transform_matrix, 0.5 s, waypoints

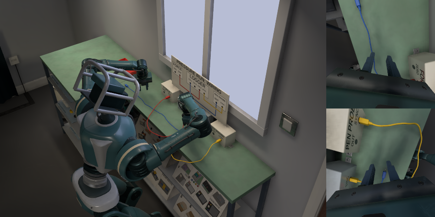R 498 -42 73, 12 -24 -96, -89 -46 0, 34. L 480 458 74, 11 22 -97, 91 -42 1, 34. Base. Camera -382 -1109 1371, 42 65 -64, 83 -56 -3
right matrix: 0.447 -0.887 0.118 0.498 -0.855 -0.462 -0.237 -0.042 0.264 0.005 -0.964 0.073; gripper: 0.034
left matrix: 0.402 0.908 0.114 0.480 0.881 -0.418 0.221 0.458 0.248 0.012 -0.969 0.074; gripper: 0.034
base: 0.000 0.000 0.000

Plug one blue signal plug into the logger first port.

right matrix: 0.029 -1.000 0.012 0.476 -0.963 -0.031 -0.268 0.006 0.269 -0.004 -0.963 0.068
left matrix: -0.031 1.000 -0.001 0.450 0.967 0.031 0.253 0.630 0.253 0.007 -0.967 0.068
